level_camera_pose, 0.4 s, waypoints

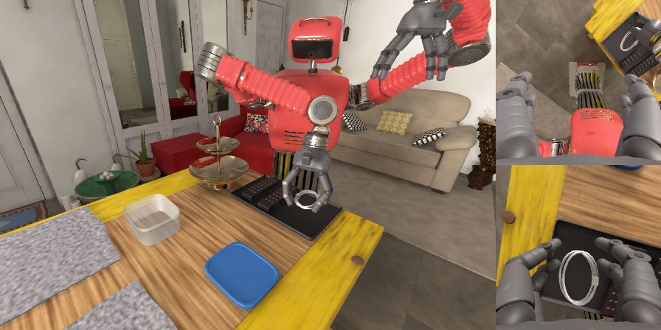R 154 339 495, -13 96 -26, -90 0 45, 47, tips 18 -32 146, 18 32 147, -18 37 147, -18 -37 147. L 407 28 614, 0 100 -1, -100 0 -3, 126, tips 18 74 147, 18 -74 147, -18 -74 147, -18 74 147. Camera 410, 1 43 91, 100 -1 0
R538585374487596474410500545047t500500500i500500500m500500500r500500500 L602507404500600499400500497126t500500500i500500500m500500500r500500500

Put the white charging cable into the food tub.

R529578371490593465404500529047m500472493r500527493
